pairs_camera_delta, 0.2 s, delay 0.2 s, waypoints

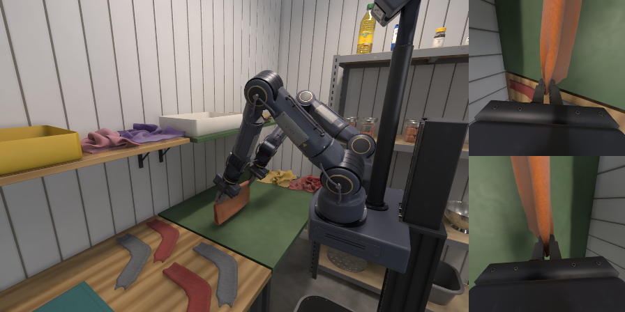R 75 140 1174, -38 78 50, -72 -59 37, 8. L -68 193 977, -39 78 49, 72 59 -36, 9. Base. Camera 585, 1 -96 -27

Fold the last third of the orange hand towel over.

R: position x=+7 y=+4 z=-4 rotation rx=-0.4 ry=+0.2 rz=-0.6 grip=-4 | L: position x=+6 y=+4 z=-3 rotation rx=+0.1 ry=-0.1 rz=+0.1 grip=-4 | base forward=+0 left=+0 turn_left=+0.0
